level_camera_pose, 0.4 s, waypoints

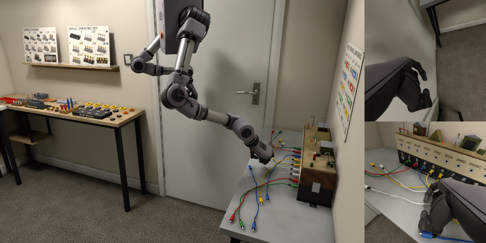R 351 607 1075, 1 91 41, 96 10 -25, 10, tips 15 28 108, 22 64 109, 5 43 74, -11 40 66, -27 37 59. L 20 508 1687, -48 87 -5, -86 -49 -14, 10, tips 15 -29 108, 22 -64 110, 5 -44 74, -11 -40 66, -27 -38 59. Base. Camera 646, -1 35 94, 100 3 0
R588652519501591541596510475010t500500500i500500500m500500500r500500500l500500500 L505627672452587495414451486010t500500500i500500500m500500500r500500500l500500500 B500500500

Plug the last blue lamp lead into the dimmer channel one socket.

R588652519501591541596510475011i500501500m500501500l500500499 L505627672452587495414452486011t499500500 B500500413
